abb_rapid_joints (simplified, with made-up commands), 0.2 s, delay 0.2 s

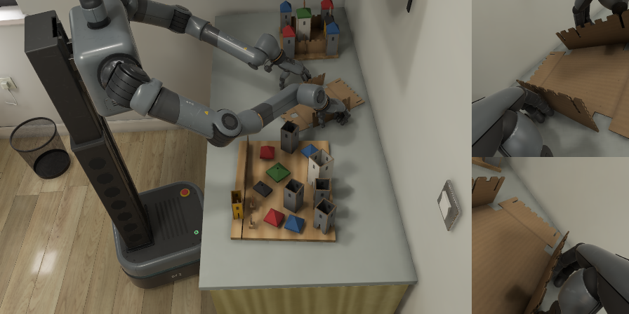R joints 47 30 -53 60 40 -44 30, 734 -178 20, 0 0 -100, 98 19 0, 46, tips 16 15 123, 26 77 125, 6 78 124, -15 79 121. L joints 47 28 -63 71 32 -46 42, 684 54 16, 0 -1 -100, -95 33 -1, 76, tips 17 0 123, 28 -92 125, 6 -93 125, -17 -94 121. Torso joints 700. Base. Camera 155 -1202 1232, 13 63 -77, 95 -29 -8
T_ROB_R: MoveAbsJ [47.0,30.4,-52.7,59.6,39.6,-43.5,29.8], v10, fine, tool0;
T_ROB_R: g_MoveTo 46.0;
T_ROB_R: Set_thumb [16.5,15.2,123.5];
T_ROB_R: Set_index [26.3,77.2,125.2];
T_ROB_R: Set_middle [5.6,78.0,124.2];
T_ROB_R: Set_ring [-15.4,78.7,121.2];
T_ROB_L: MoveAbsJ [47.4,27.6,-62.7,70.5,32.2,-45.5,41.9], v10, fine, tool0;
T_ROB_L: g_MoveTo 75.8;
T_ROB_L: Set_thumb [17.1,-0.5,123.4];
T_ROB_L: Set_index [27.7,-92.4,124.8];
T_ROB_L: Set_middle [5.6,-93.3,124.7];
T_ROB_L: Set_ring [-16.8,-93.6,121.0];
Set_torso [699.7];
Set_base [0.0,0.0,0.0];

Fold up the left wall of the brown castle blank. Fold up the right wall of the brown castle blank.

T_ROB_R: MoveAbsJ [46.5,30.0,-53.5,60.9,37.1,-44.0,32.9], v40, fine, tool0;
T_ROB_R: g_MoveTo 46.4;
T_ROB_R: Set_thumb [16.6,14.9,123.5];
T_ROB_R: Set_index [26.4,77.6,124.9];
T_ROB_R: Set_middle [5.6,77.8,124.4];
T_ROB_R: Set_ring [-15.8,78.5,121.2];
T_ROB_L: MoveAbsJ [47.9,27.3,-62.8,70.0,33.0,-45.5,41.1], v20, fine, tool0;
T_ROB_L: g_MoveTo 75.1;
T_ROB_L: Set_thumb [17.1,-1.5,123.4];
T_ROB_L: Set_index [27.6,-92.3,124.9];
T_ROB_L: Set_middle [5.6,-93.5,125.0];
T_ROB_L: Set_ring [-16.8,-91.6,121.0];
